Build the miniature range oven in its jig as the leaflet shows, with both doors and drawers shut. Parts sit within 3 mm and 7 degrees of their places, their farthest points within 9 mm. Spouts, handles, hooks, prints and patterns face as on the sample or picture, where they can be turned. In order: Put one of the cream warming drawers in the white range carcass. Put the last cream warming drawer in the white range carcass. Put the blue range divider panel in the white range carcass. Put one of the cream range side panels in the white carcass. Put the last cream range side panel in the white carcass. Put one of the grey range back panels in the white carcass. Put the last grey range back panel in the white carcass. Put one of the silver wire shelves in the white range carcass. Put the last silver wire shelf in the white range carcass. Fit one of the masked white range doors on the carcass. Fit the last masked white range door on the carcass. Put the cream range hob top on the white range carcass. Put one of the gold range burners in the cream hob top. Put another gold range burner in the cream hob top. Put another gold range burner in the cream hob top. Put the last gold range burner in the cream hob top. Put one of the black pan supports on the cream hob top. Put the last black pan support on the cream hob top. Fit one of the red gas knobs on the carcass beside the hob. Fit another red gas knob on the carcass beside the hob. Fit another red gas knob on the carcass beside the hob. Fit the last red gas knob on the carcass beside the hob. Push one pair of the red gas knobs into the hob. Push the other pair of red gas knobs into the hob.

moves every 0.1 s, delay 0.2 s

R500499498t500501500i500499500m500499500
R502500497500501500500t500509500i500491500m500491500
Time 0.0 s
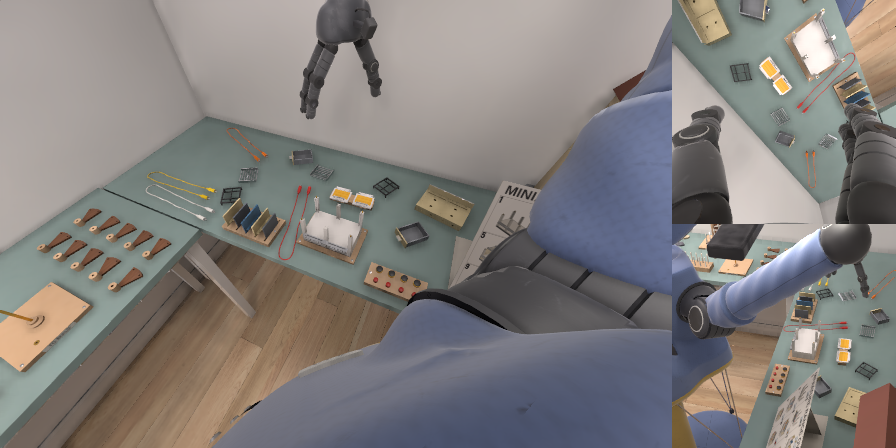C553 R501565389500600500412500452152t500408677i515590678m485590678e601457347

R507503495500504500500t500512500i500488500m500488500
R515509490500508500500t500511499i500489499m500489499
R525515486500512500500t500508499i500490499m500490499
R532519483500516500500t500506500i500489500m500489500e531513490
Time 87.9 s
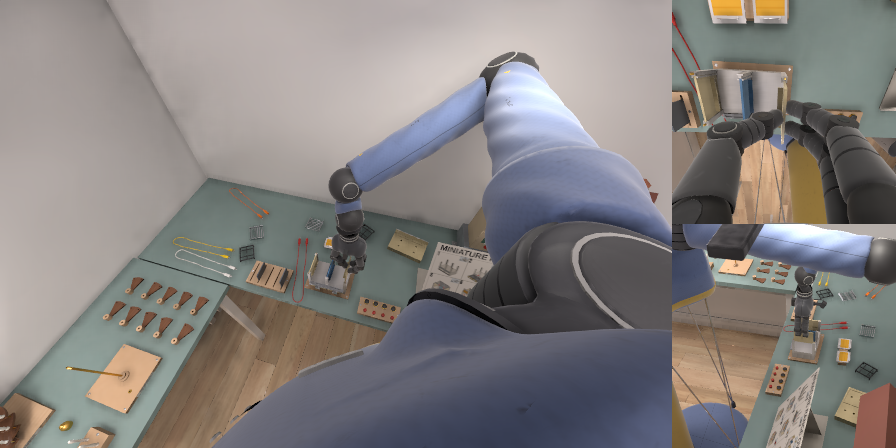C553 R507693348502600498596497471000t500489676i515510678m485510678e592559390

hold
R499503499
R499508499
R499514499
R500517498
R500518498i500492497
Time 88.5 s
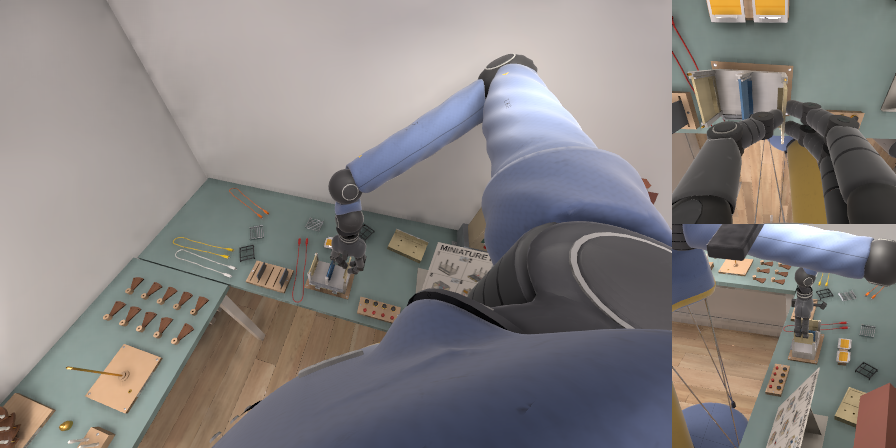C553 R507695348502600498596497471000t500489676i515510678m485510678e592560390

R500516499e499508499
R500513498e498506499
R499509499e503505499
R500506499e505504498
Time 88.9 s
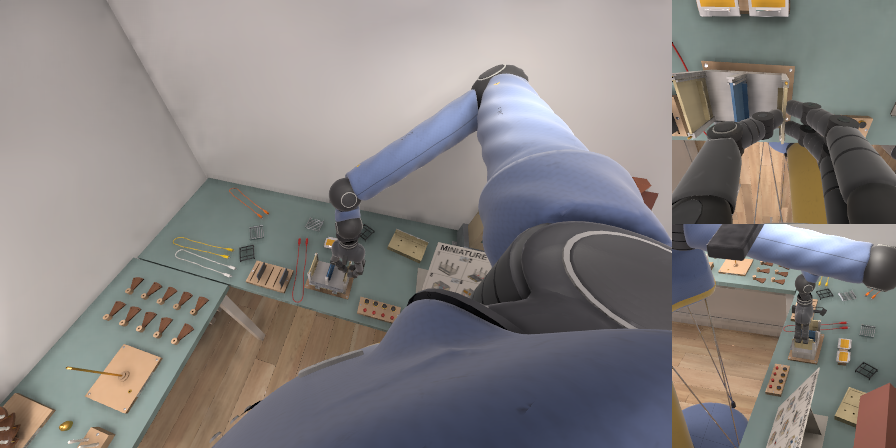C553 R507704348502600498596497471000t500489676i515510678m485510678e590565390

R500503499e502504497
R500501499e503502498
Re504501498
hold
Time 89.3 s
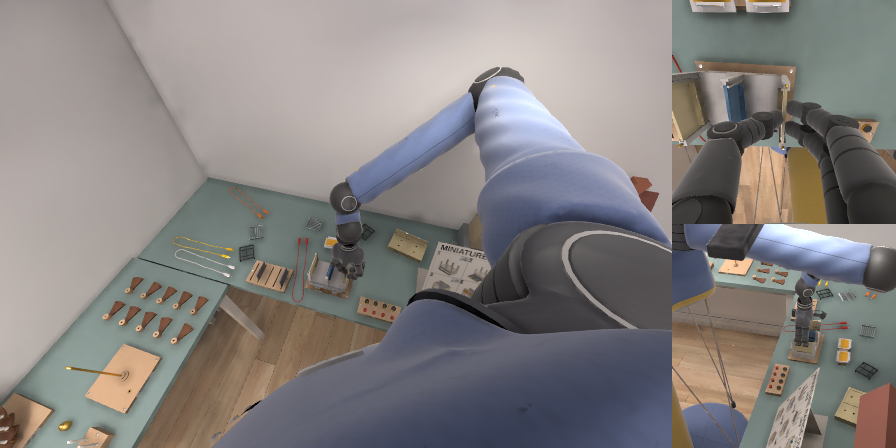C553 R507706349502600498596497471000t500489676i515510678m485510678e589567390

R499499498
Rt500508497i500494498m500493497
Rt500503499i500498499m500498499
R500497499t500499500i500501500m500501500
Rt500498500i500502500m500502500
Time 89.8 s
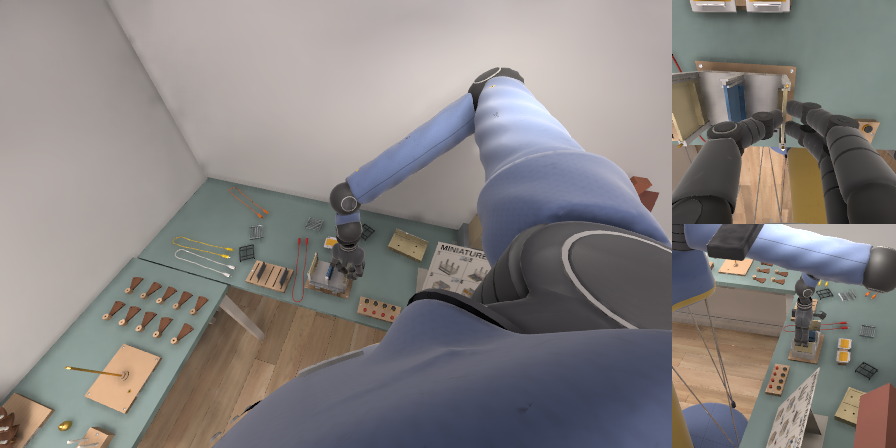C553 R507706348502600498596498471000t500488676i515510678m485510678e590566390

Rt500497500i500503500m500503500
Rt500497500i500503500m500503500
Ri500504500
Rt500498500m500502500
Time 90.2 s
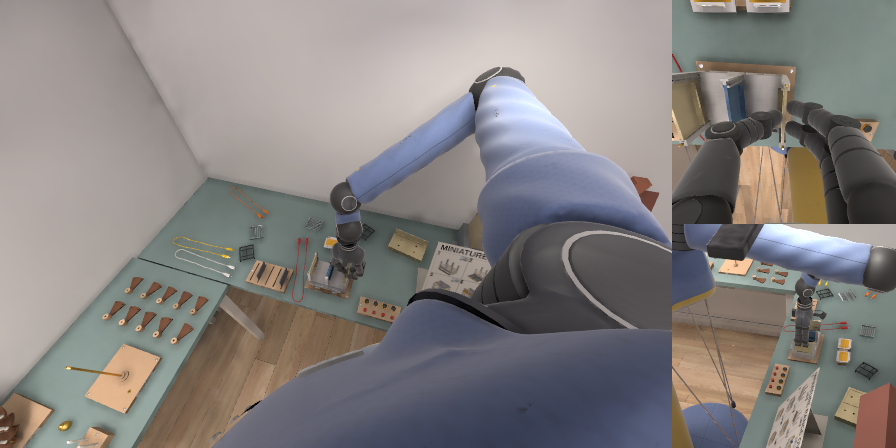C553 R507706349502600498596498471005t500486676i515513678m485513678e590566390

hold
R499495498t500499500
R499491498t500499500
R499486499
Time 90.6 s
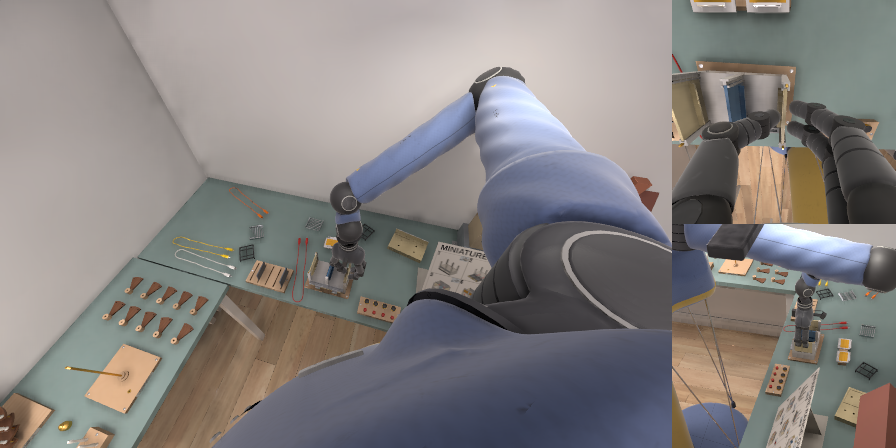C553 R507706348502600498596498471010t500483677i515516678m485515678e590566390

R500482499
R500483498
R499489498
R499494499
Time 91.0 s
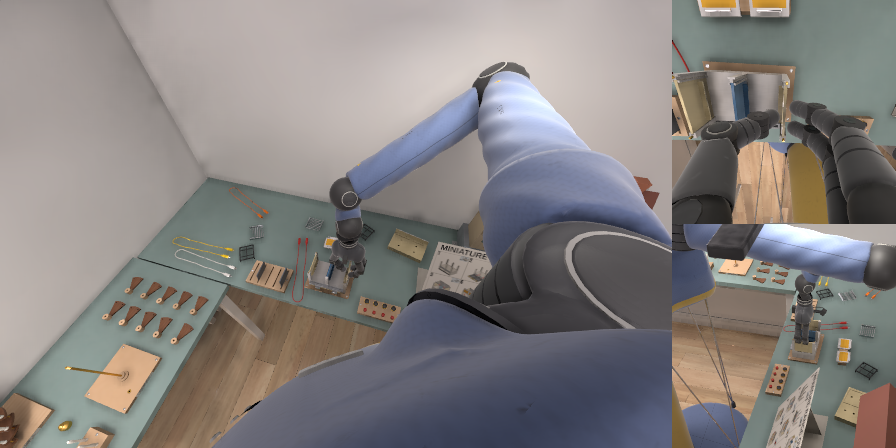C553 R507700348502600498596498471011t500483677i515516678m485516678e592562390

hold
hold
hold
R495494499
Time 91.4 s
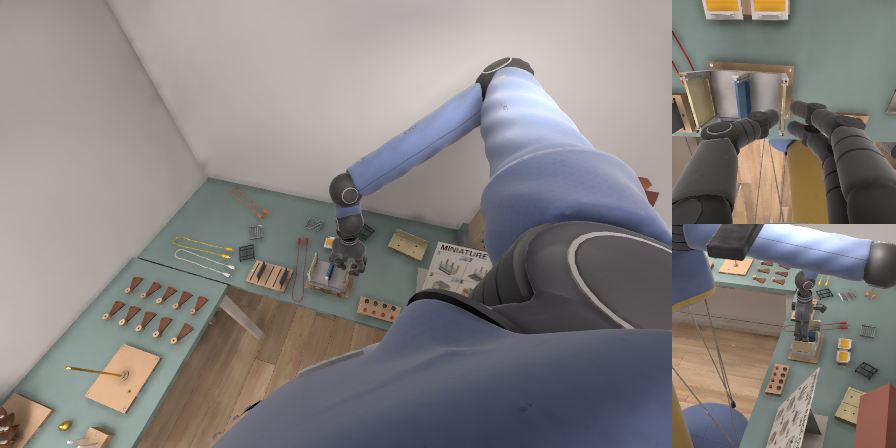C553 R507698348502600498596498471011t500483677i515516678m485516678e592562390

R488489499
R473487500
R460488500
R450491501501500500500e452497513
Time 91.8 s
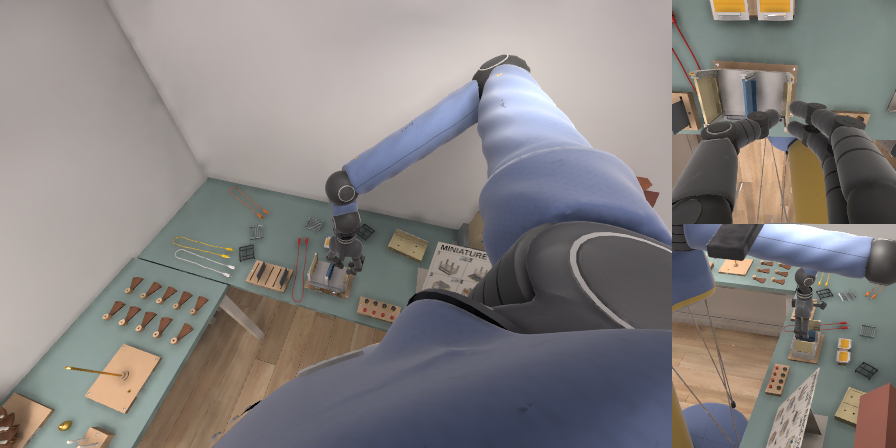C553 R501695349502600498596498471011t500483677i515516678m485516678e585560392

R446496501e447498512
R445500500501499501500e447500509
R446503500
R448506501
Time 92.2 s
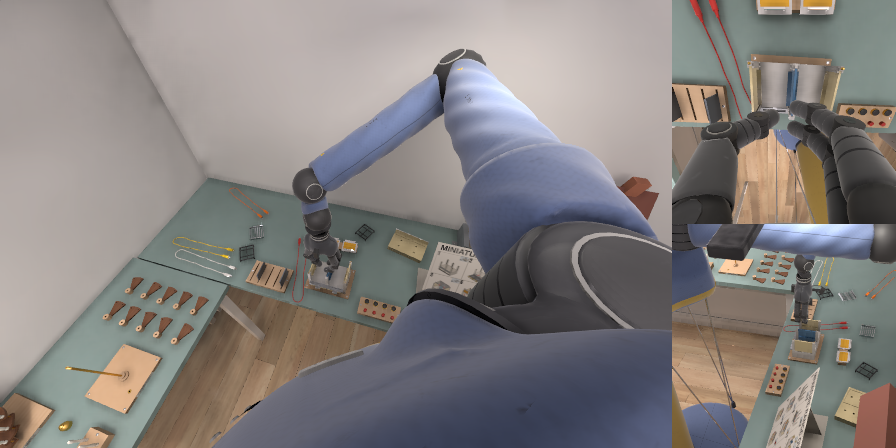C553 R479693350502600499596498471011t500483677i515516678m485516678e561559397

R448510501501500501500
R451514501
R457516500e464512498
R467517499
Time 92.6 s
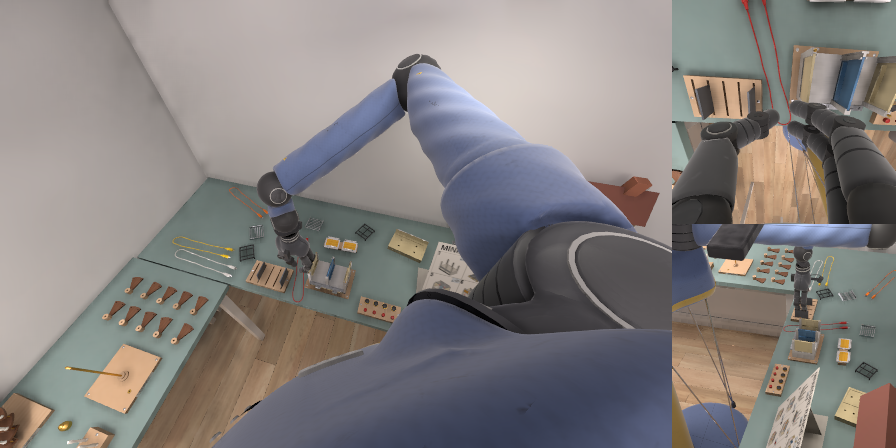C553 R457698351501600499596499472011t500483677i515516678m485516678e540564398

R477517499501500501500
R486516499
R492512500
R495509499
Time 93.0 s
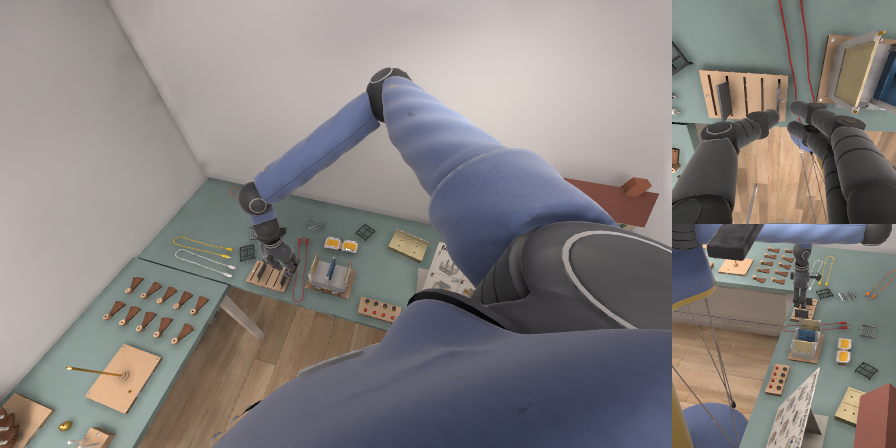C553 R446706351501600499596499471011t500483677i515516678m485516678e529570397

R497506498
hold
R499500499
hold
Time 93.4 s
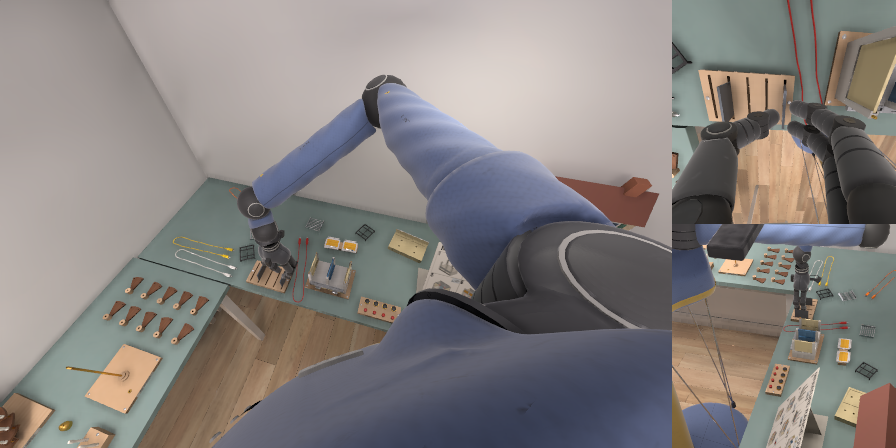C553 R444709351500600499596499471011t500483677i515516678m485516678e527572396

hold
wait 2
R500502498500500501500
R501506498
R501510498
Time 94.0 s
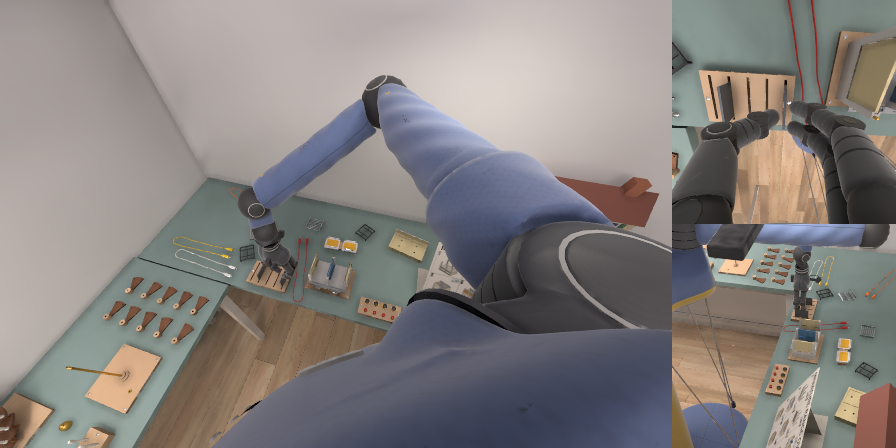C553 R444709352500600500596500471011t500483677i515516678m485516678e528572396

R499511498
R499510498
R500508499t500504500i500495500m500496500
R500505499t500505500i500494500
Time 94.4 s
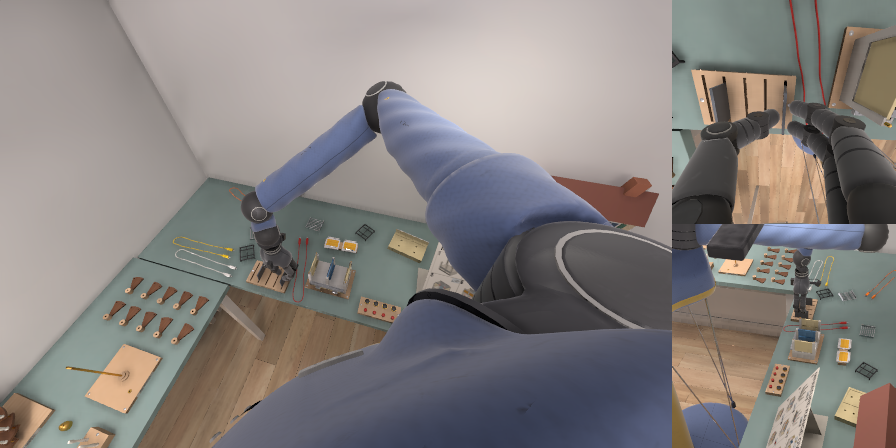C553 R444715351499600499596500471011t500483677i515516678m485516678e528576395

Rt500505500i500494500m500495500
Rt500505500i500494500m500495500
R500499499t500501500i500499500m500495500
Rt500503498i500497498m500498499
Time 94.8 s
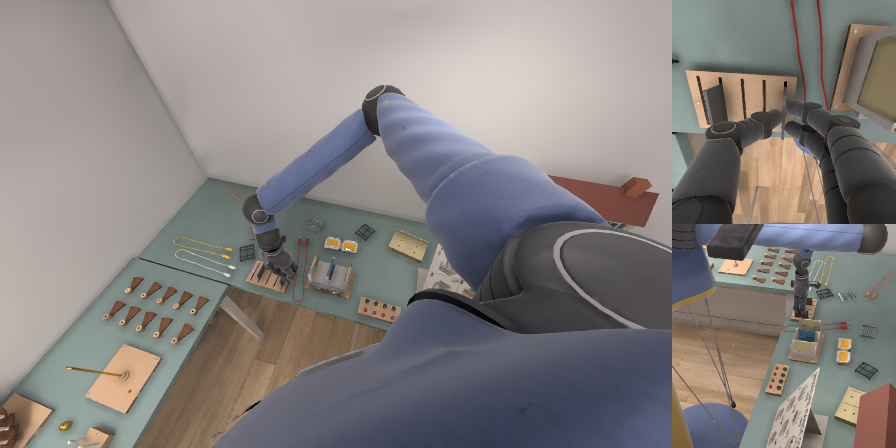C553 R444716351499600499596500471002t500487677i515511679m485511678e528577395

Rt500507497i500494497m500496498
Rt500512494i500491496m500493496
Ri500491496
R500495498t500512495m500492496
R499492498m500492497
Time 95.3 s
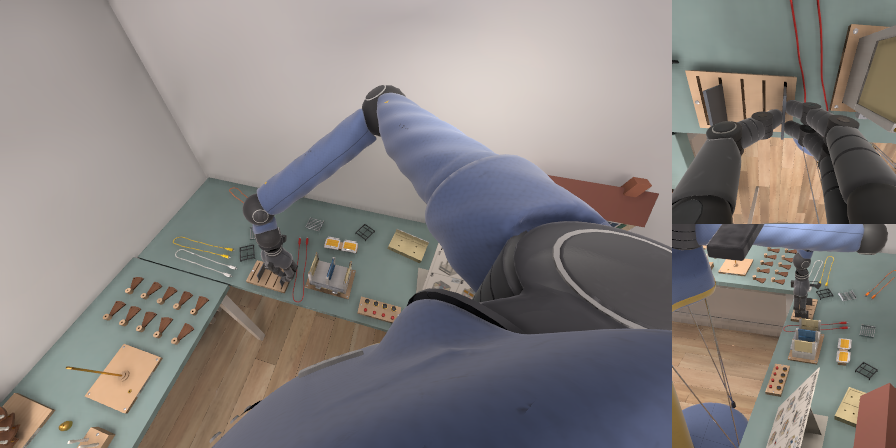C553 R444716351499600499596500471000t500488676i515510678m485510678e528577395

R499491499
R500492499t500511495i500491496
R500493499
hold
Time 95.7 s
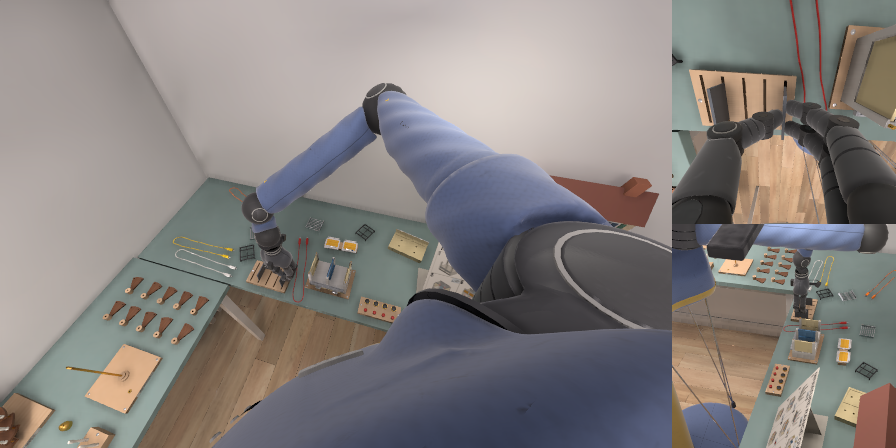C553 R444714351499600499596501471000t500489676i515510678m485510678e528576396

R499497498
hold
hold
hold
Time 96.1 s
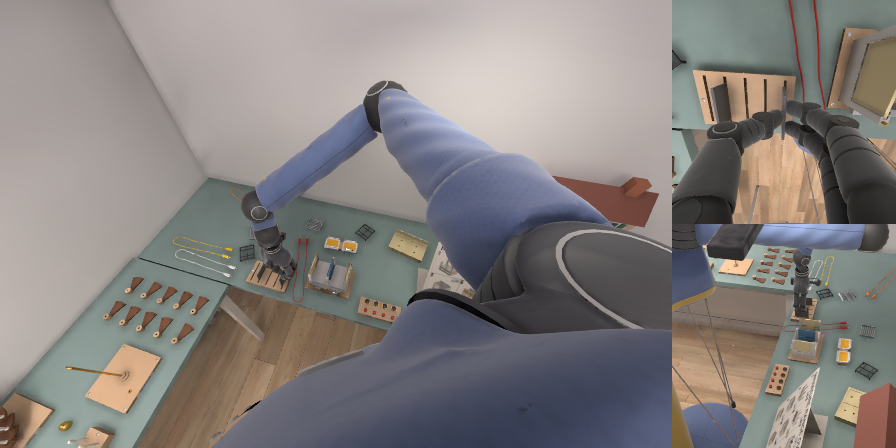C553 R444712351499600500596501471000t500489676i515510678m485510678e528575396

R500499499
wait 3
R500492498
R500484498e502490502
R499473499e502482503
R501464500500501500500e506475504
